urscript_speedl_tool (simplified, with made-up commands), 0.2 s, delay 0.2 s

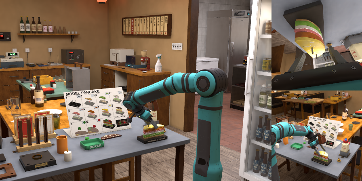R 103 551 1753, 56 75 34, -52 -1 86, 76. Base. Camera 645, 0 19 98, 100 -1 0

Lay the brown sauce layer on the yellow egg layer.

speedl(in_tool([-0.033, 0.020, -0.118, 0.00, 0.00, 0.00]), a=5)
rq_move(80)
set_base([0.000, 0.000, 0.00])
